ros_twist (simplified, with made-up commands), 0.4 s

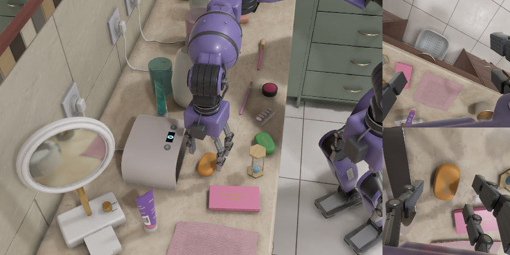R 710 -17 64, 0 0 -100, -62 78 0, 74. L 573 340 259, 0 0 -100, 0 100 0, 128. Camera 1062 655 972, -29 -62 -73, -89 46 -4

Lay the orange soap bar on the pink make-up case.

right_twist: {linear: {x: 0.000, y: 0.000, z: -0.051}, angular: {x: 0.00, y: 0.00, z: 0.00}}
right_gripper: {position: 0.074}
left_twist: {linear: {x: 0.000, y: 0.000, z: 0.000}, angular: {x: 0.00, y: 0.00, z: 0.00}}
left_gripper: {position: 0.128}
